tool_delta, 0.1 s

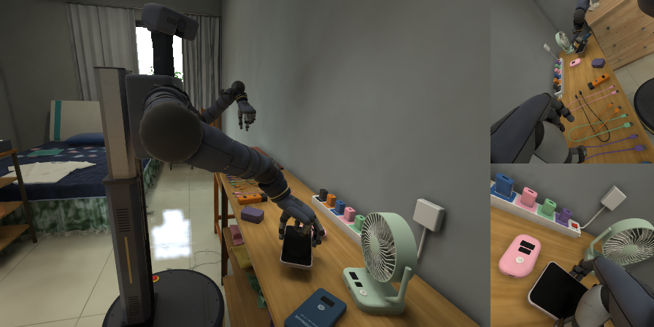R 159 385 599, 0 100 0, 97 0 -25, 73, tips 15 2 125, 24 90 125, 6 91 125, -10 42 56, -22 42 51. L -1 169 1246, 0 100 0, -48 0 87, 28, tips 15 -17 124, 15 -76 125, 7 -43 74, -10 -40 66, -21 -39 60. Base. Camera 442, 1 28 96, 100 -3 0

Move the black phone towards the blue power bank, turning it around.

R483504499500500519485t502532497i499480499m500488499r500500500l501500501 L500500500500500500501t500500500i500500500m500500500r500500500l500500500 B500500500
